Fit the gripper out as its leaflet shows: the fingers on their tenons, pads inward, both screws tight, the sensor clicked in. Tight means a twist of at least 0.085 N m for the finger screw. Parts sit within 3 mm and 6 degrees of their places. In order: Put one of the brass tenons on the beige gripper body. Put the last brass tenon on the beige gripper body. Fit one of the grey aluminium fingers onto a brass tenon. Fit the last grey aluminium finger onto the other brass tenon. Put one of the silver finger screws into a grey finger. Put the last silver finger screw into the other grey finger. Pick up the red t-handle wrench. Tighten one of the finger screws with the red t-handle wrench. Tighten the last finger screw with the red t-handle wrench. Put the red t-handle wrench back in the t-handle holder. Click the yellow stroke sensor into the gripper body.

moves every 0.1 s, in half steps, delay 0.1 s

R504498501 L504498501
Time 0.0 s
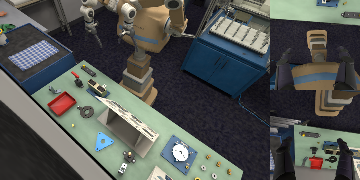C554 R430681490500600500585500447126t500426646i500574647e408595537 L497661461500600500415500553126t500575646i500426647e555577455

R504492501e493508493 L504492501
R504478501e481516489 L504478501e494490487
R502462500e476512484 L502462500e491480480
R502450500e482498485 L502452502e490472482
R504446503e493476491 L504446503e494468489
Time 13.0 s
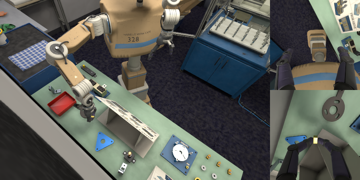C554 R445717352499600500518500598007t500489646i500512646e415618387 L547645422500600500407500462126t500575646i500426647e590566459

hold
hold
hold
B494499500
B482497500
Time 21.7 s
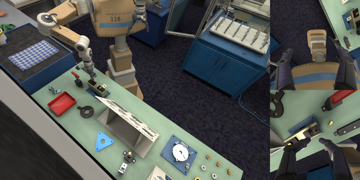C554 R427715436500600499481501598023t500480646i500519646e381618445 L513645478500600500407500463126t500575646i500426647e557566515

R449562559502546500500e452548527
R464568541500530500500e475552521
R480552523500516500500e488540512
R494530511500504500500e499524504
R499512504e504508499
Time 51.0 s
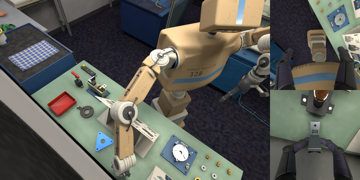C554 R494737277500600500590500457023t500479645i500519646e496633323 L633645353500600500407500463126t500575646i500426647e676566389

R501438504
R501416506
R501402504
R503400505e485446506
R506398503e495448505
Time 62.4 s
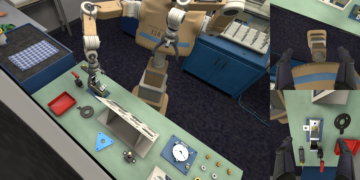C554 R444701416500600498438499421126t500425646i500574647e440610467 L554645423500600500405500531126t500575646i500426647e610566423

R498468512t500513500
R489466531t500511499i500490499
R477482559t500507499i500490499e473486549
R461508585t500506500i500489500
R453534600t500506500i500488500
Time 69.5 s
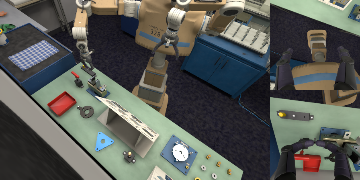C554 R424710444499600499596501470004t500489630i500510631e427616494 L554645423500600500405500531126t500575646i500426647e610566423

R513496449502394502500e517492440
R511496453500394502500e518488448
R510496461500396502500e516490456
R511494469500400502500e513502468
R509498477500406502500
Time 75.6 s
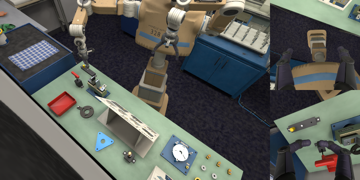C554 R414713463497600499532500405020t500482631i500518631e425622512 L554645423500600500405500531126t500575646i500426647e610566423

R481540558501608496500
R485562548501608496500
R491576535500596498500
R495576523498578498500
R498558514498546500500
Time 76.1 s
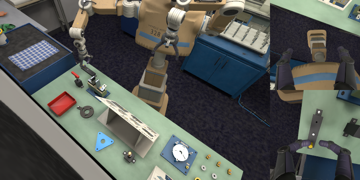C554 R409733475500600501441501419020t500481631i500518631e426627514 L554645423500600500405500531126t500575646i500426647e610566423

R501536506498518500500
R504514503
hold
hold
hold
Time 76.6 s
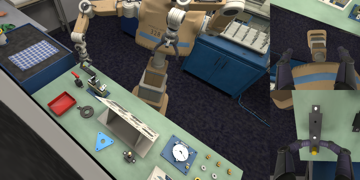C554 R410736475500600500438500421020t500481631i500518631e426629513 L554645423500600500405500531126t500575646i500426647e610566423

R502498500
hold
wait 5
R502502502
R502508502500500502500
R504518503
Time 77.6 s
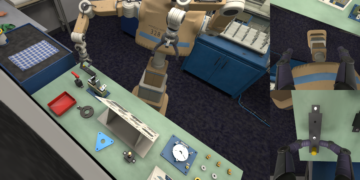C554 R409737475500600500438500421020t500481631i500518631e426629512 L554645423500600500405500531126t500575646i500426647e610566423

R504524501
R504522501e501506478
R502512500t500506500i500495500e501502482
R502504500e501504492
Ri500495500
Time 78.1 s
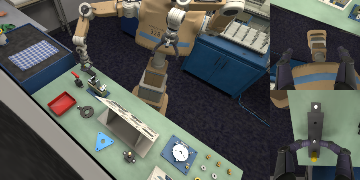C554 R409743475500600500438500421014t500485631i500516631e426631509 L554645423500600500405500531126t500575646i500426647e610566423

Rt500503500i500494500
Rt500503500i500495500
Rt500503500i500494500
Rt500499499i500499499
Rt500502497i500494496
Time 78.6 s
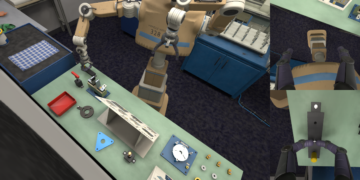C554 R409743475500600500438500421004t500488631i500509632e426631509 L554645423500600500405500531126t500575646i500426647e610566423

Ri500495496
Rt500504498i500494497
Rt500505498
Ri500493496
hold
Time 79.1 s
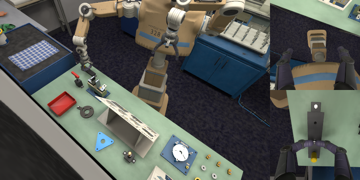C554 R409743475500600500438500421004t500488630i500509631e426631509 L554645423500600500405500531126t500575646i500426647e610566423

Rt500504498i500494497
hold
hold
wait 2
R502488502
R502480502
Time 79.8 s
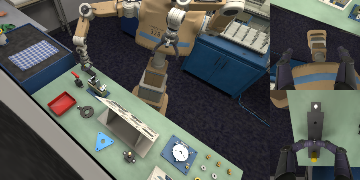C554 R409742476500600500438500421004t500488630i500509631e426631509 L554645423500600500405500531126t500575646i500426647e610566423

R502476500
R504476501
hold
hold
R502496500
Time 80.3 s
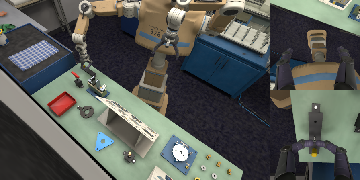C554 R409739476500600500438499421004t500488630i500509631e426629511 L554645423500600500405500531126t500575646i500426647e610566423

hold
hold
hold
hold
hold
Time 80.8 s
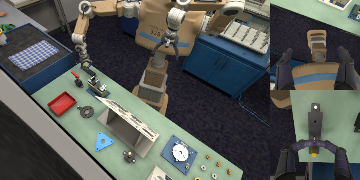C554 R409738476500600500438500421004t500489630i500509631e426629511 L554645423500600500405500531126t500575646i500426647e610566423

hold
R504484499
R507466495
R519444479502500500500
R532422458
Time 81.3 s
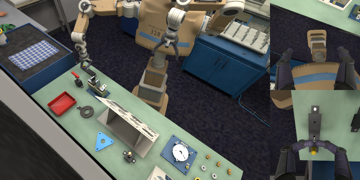C554 R412730472500600500438500421004t500489630i500509631e426627513 L554645423500600500405500531126t500575646i500426647e610566423

R548410432t500505497i500493496
R559408414i500491495
R564404404t500506496i500490494e503468422 Le493500503
R567404403504500499500t500507495i500489493e510448406
R566406405t500508495i500488492e521432396
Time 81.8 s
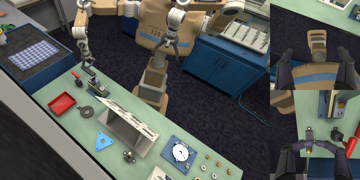C554 R425708451500600501438500421004t500489630i500509631e426618499 L554645423500600500405500531126t500575646i500426647e610566423

R566410405504500501500e534422394
R566430407e543440395
R566454407504500501500t500507496i500490494e551464396
R564482406t500504497i500493496
R564508408t500503498i500494497
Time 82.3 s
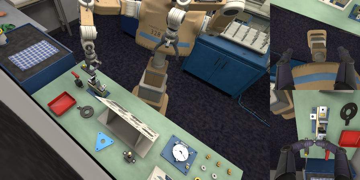C554 R442693424499600504438502421004t500489630i500509631e438605472 L554645423500600500405500531126t500575646i500426647e610566423

R556540421500500500500t500504497
R545564440t500505497i500493496
R525576467t500506497i500492495
R512578488t500506496i500490494
R504560499t500507495i500489493
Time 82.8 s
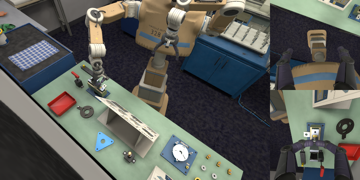C554 R452710410499600505438503422004t500488630i500509631e449616456 L554645423500600500405500531126t500575646i500426647e610566423

R502536502t500508495i500488492
R501516504t500507496i500490494
Rt500504497i500493496
Rt500504498i500494497
hold
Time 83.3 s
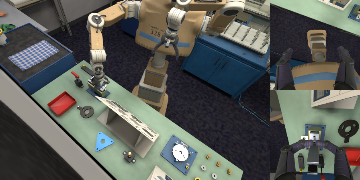C554 R452715410499600504438503421004t500488630i500509631e449620455 L554645423500600500405500531126t500575646i500426647e610566423

hold
hold
hold
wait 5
R506498503503500505500
R510498501505500507500
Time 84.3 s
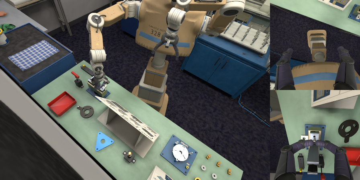C554 R451715410499600504438503421004t500488631i500509631e450620455 L554645423500600500405500531126t500575646i500426647e610566423

R508502501
R504506503
R501508504500500502500
R504504503
hold
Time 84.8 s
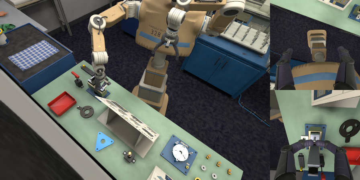C554 R452717410495600506438502421004t500488631i500509631e452621453 L554645423500600500405500531126t500575646i500426647e610566423

hold
hold
hold
R502502502
R502506502
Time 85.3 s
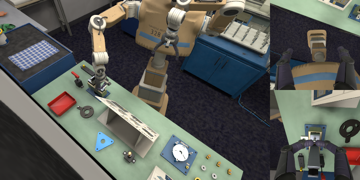C554 R452717410495600506438502421004t500488631i500509631e452621453 L554645423500600500405500531126t500575646i500426647e610566423

R502508502
R503506505
R503502505
Rt500504497i500493496
Rt500505497i500492496
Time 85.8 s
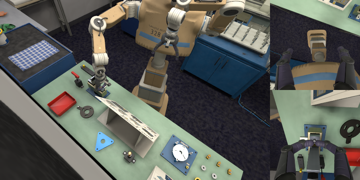C554 R452719410495600506438502421003t500489630i500508631e452623453 L554645423500600500405500531126t500575646i500426647e610566423

Rt500506497i500491495
Rt500505497i500492496
Rt500502499i500497499
Rt500499500i500501500
Rt500496500i500503500
Rt500494500i500506500
Rt500495500i500508500
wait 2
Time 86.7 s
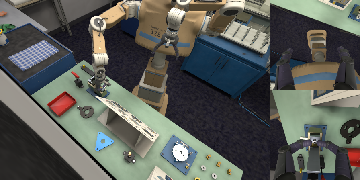C554 R452720410495600506438502421015t500483630i500515631e452623453 L554645423500600500405500531126t500575646i500426647e610566423

hold
hold
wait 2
R504486503
R504476503
R504480503
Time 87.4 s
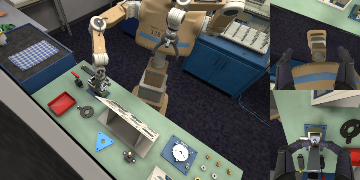C554 R452718410495600506438502421018t500483630i500517631e452621453 L554645423500600500405500531126t500575646i500426647e610566423

hold
hold
hold
Rt500498502i500502502
Rt500486511i500514511
Rt500466517i500534517
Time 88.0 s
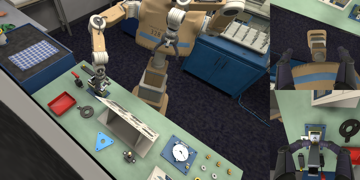C554 R452717410495600506438502421021t500481632i500518632e452621453 L554645423500600500405500531126t500575646i500426647e610566423

Rt500455513i500544513
Rt500464505i500538505
Rt500476499i500526499
Rt500489498i500513498
Rt500495498
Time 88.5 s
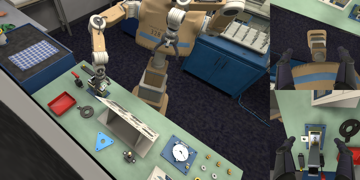C554 R452717410495600506438502421126t500427647i500573647e452621453 L554645423500600500405500531126t500575646i500426647e610566423

hold
R501490504t500511500i500489500
R497476506500498500500t500513500i500488500
R482452512500488500500t500511499i500490499
R458428524502470498500t500507499i500490499
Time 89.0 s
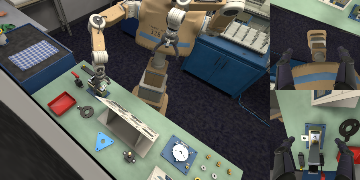C554 R451713410495600506440502420109t500437646i500563647e450618455 L554645423500600500405500531126t500575646i500426647e610566423

R429420540502446498500t500505500i500496500
R408432551503424496500t500505500i500495500e460446555
R397454558503406494500t500497501e464458555
R395478555501394494500t500500501i500488500e467486550
R393492555499392494500t500502500i500498500e467508548
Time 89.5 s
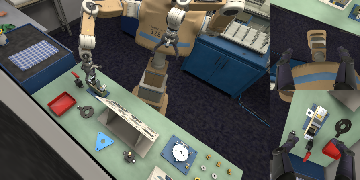C554 R428698422496600504502504400096t500442647i500555647e438606471 L554645423500600500405500531126t500575646i500426647e610566423

R395496555499396494500t500505499e475520535
R401496554499408496500e483526522
R412496548498426498500e493526503
R438510536500452500500e502526488
R469530520500476500500e505536480
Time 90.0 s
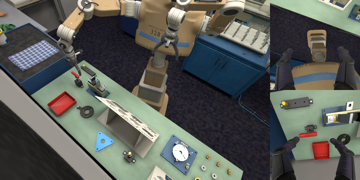C554 R400699436500600500576500435090t500446646i500553647e434612477 L554645423500600500405500531126t500575646i500426647e610566423

R491532507500490502500e504536484
Re501518492
hold
R506496503
R506498503500500500500
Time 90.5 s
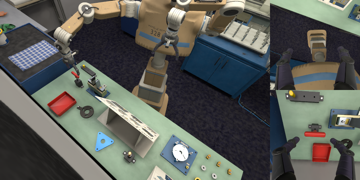C554 R398703437500600500579500439090t500446646i500553647e434616476 L554645423500600500405500531126t500575646i500426647e610566423

hold
R506496503
hold
hold
hold
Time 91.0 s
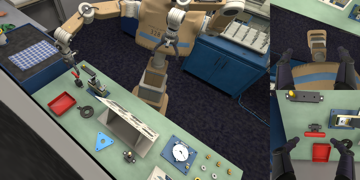C554 R398703437500600500579500439090t500446646i500553647e434616476 L554645423500600500405500531126t500575646i500426647e610566423

hold
hold
hold
R508496503
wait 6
R503506505
R503516505
